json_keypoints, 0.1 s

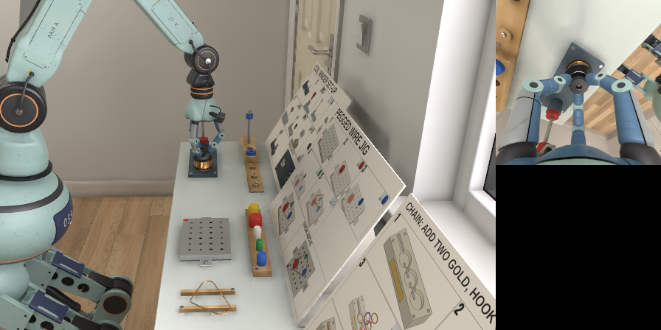R 384 131 829, 0 0 -100, -100 -5 0, 24, tips 0 -20 146, 18 10 146, -16 9 145. Base. Camera 422 -1189 1357, 6 91 -40, 100 -6 2
{"arm": {"points": [384.1, 131.1, 949.2, 405.7, 132.0, 829.1, 361.9, 129.7, 829.3], "thumb": [0.0, -20.1, 145.6], "index": [18.2, 10.0, 145.8], "middle": [-16.3, 9.4, 145.1]}, "base": [0.0, 0.0, 0.000]}

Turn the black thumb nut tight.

{"arm": {"points": [384.2, 131.0, 949.2, 397.5, 126.0, 829.2, 370.1, 135.7, 829.2], "thumb": [0.0, -12.9, 142.1], "index": [8.4, 4.8, 141.0], "middle": [-8.9, 5.5, 140.8]}, "base": [0.0, 0.2, 0.000]}
